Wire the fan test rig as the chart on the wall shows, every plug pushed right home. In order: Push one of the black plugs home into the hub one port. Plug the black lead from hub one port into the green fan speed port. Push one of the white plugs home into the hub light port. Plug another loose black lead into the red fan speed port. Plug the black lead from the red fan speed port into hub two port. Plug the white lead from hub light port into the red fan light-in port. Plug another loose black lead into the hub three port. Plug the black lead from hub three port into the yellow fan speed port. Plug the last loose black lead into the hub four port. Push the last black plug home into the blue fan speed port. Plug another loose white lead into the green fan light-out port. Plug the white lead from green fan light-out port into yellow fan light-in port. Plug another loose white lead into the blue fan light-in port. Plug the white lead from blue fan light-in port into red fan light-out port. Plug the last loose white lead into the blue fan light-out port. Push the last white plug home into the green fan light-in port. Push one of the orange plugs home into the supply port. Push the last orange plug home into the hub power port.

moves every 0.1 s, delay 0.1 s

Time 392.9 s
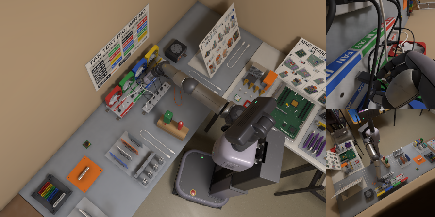C569 R485898455453582534441500420001t515529590i516547592m506537560r491534554e550819409

R502504500499500501500r500500498
R502506499498500501500m500500497r500500498
R502508499498500501500r500500498
R502509499498500501500
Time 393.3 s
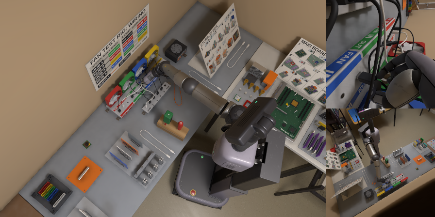C569 R485898455453581533441498420001t514529590i515548592m506537557r491534551e551820409

R502510499498500501500m500500498r500501498
R502512499498500501500
R502514499498500501500
R501515500498500501500m500501498r500501498
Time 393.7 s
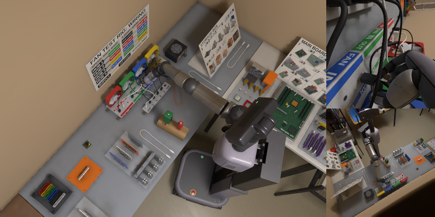C569 R486899455451581531441495420001t512529588i515548592m506537554r491534549e552822410

R501516500
R501515500498501500500
R500512500
hold
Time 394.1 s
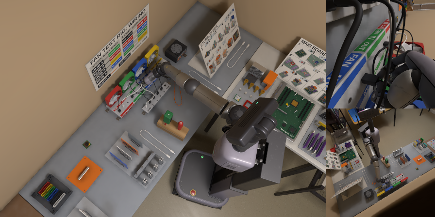C569 R486901455449581530441493420001t510530587i515549593m506538552r491535547e553825411

hold
R501505500503500496500r500501500
R500499500506500494500t505504501i501493496m500499502r500500502
R500493501t505499503i500499498m500499505r500499504
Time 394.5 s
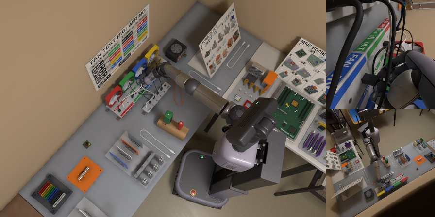C569 R486901455449581530441493420001t510530587i515549593m506538552r491536547e553825411

R500489501504500497500t504496503i500504499m500498507r500500506
R500489501i500505499m500500505r500499507
Rt501496501m499500505r500499504
Rt500498500m499500504r500499503
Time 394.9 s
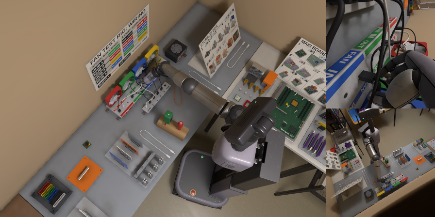C569 R486899456454582534440500420005t514527590i515552592m506536559r491535553e550820409

Rm500500503
Ri500499500
hold
R503494497
R507487494
